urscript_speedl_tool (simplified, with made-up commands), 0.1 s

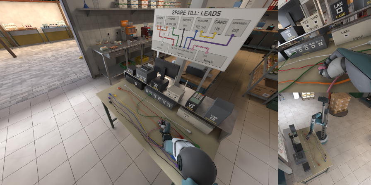R 189 752 438, -47 45 76, 85 0 53, 0, tips 15 38 124, 16 59 125, 7 44 68. Base. Head 89 42. Camera 766, 0 67 74, 100 0 0

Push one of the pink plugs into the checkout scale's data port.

speedl(in_tool([0.001, -0.012, 0.003, 0.03, 0.01, -0.01]), a=5)
rq_move(255)
set_thumb([0.000, 0.000, 0.000])
set_index([0.000, 0.000, 0.000])
set_middle([0.000, 0.000, 0.000])
set_base([0.000, 0.000, 0.00])
set_head([0.00, 0.00])
